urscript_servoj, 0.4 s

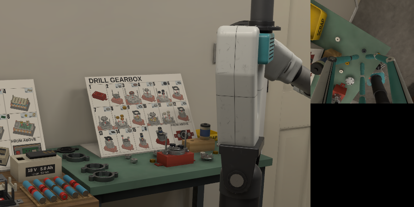R joints -56 37 79 111 -111 107 9, 96 -616 65, 0 1 -100, -75 66 0, 25, tips 0 -19 199, 17 9 199, -16 10 200. Torso joints 386. Base. Camera -153 1188 500, 30 -94 -18, -95 -31 4
servoj([-0.9844, 0.6478, 1.3751, 1.9419, -1.9348, 1.8699, 0.1527])
rq_move(219)
set_thumb([0.000, -0.019, 0.199])
set_index([0.017, 0.009, 0.199])
set_middle([-0.016, 0.010, 0.200])
set_torso([0.386])
set_base([0.000, 0.000, 0.0000])

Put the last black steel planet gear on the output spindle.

servoj([-0.9870, 0.6221, 1.3481, 1.9007, -1.9713, 1.8189, 0.0952])
set_middle([-0.016, 0.009, 0.200])
